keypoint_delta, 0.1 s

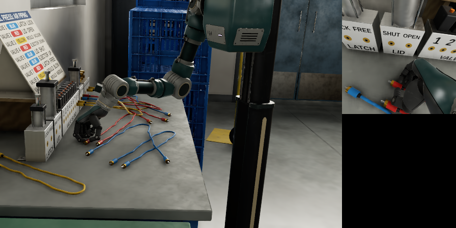R -265 493 1272, 9 88 -46, -95 21 22, 5, tips 17 29 107, 19 54 108, 6 43 74, -10 40 66, -21 39 60. Base. Camera 492, 1 28 96, 100 -5 0

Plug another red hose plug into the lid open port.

R501502500497501500506500498t501505498i500498498m500500499r500500500l500500499 B500500500
